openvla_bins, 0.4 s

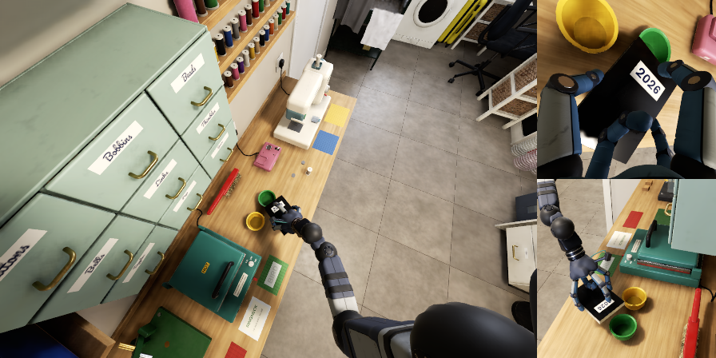R 66 174 843, -32 -4 95, 80 -55 25, 105, tips 0 -53 148, 66 0 146, -1 67 147, 21 0 94. Base. Camera 929, 0 -40 -92

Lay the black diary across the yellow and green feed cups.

109 121 131 129 151 180 152 128 128 128 128 128 128 128 128 128 128 128 128 128 128 128
